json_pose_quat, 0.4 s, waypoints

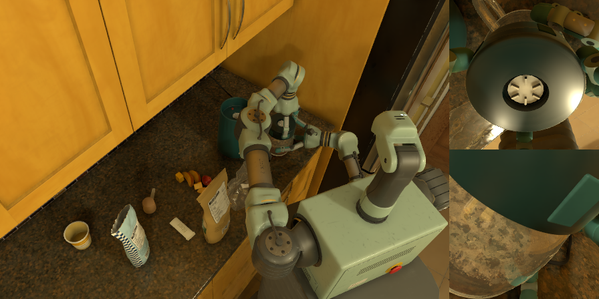R 588 -133 975, 64 75 -16, 76 -65 0, 102, tips 0 -92 141, 33 27 148, -33 26 148. L 570 -109 1055, 0 -1 -100, 19 -98 1, 97, tips 0 58 147, 48 -28 146, -49 -28 146. Base. Camera -235 461 2105, 57 -24 -78, -38 -93 1
{"right": {"position": [0.588, -0.133, 0.975], "rotation": [0.272, -0.690, -0.319, -0.590], "gripper": 0.102, "thumb": [0.000, -0.092, 0.141], "index": [0.033, 0.027, 0.148], "middle": [-0.033, 0.026, 0.148]}, "left": {"position": [0.570, -0.109, 1.055], "rotation": [0.003, 0.996, 0.094, -0.001], "gripper": 0.097, "thumb": [0.000, 0.058, 0.147], "index": [0.048, -0.028, 0.146], "middle": [-0.049, -0.028, 0.146]}, "base": [0.000, 0.000, 0.000]}

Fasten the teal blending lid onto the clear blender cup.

{"right": {"position": [0.588, -0.133, 0.974], "rotation": [0.273, -0.689, -0.320, -0.590], "gripper": 0.087, "thumb": [0.000, -0.066, 0.151], "index": [0.024, 0.006, 0.143], "middle": [-0.024, 0.006, 0.143]}, "left": {"position": [0.572, -0.108, 1.053], "rotation": [0.000, 0.927, -0.375, 0.002], "gripper": 0.082, "thumb": [0.000, 0.029, 0.143], "index": [0.011, -0.007, 0.136], "middle": [-0.010, -0.006, 0.136]}}
